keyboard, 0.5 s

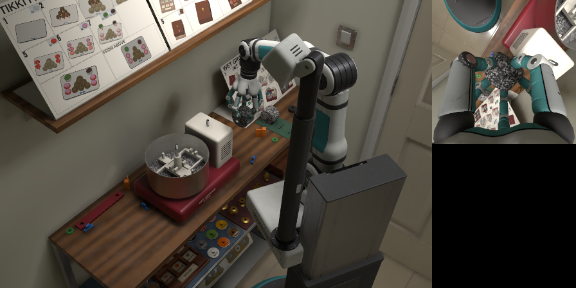R 107 1139 1423, -7 99 -9, -56 4 83, 56, tips 0 -37 146, 32 -11 146, 23 31 147, -19 26 146, -31 -9 146. Base. Camera 2286, 0 68 74, 100 0 0

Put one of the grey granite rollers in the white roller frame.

> a85 r13 s83 x15 middle 0 0 -1 little 0 -1 -1
